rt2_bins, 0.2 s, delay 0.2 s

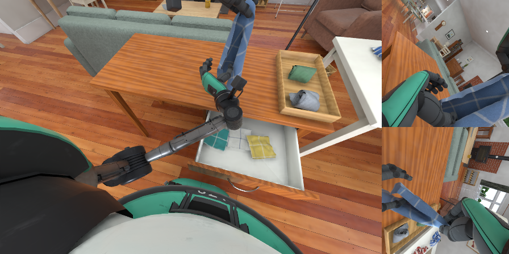R 565 -7 1126, 14 -81 -57, 89 36 -30, 0, tips 15 41 125, 20 52 126, 4 48 126, -12 47 122, -27 49 109. L 551 36 982, 99 -15 1, -15 -99 2, 58, tips 15 -11 125, 21 -84 126, 4 -83 125, -12 -83 122, -28 -86 109. Base. Head 15 54. Camera 123 19 1276, 46 15 -87, 26 -97 -3

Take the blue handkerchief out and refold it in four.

0 128 128 128 128 128 128 255 128 128 128 128 128 128 128 128 128 128 128 128 128 128 128 128 126 121 128 128 128 101 128 128 128 128 128 128 128 128 128 128 128 128 128 128 128 128 128 128 128 128
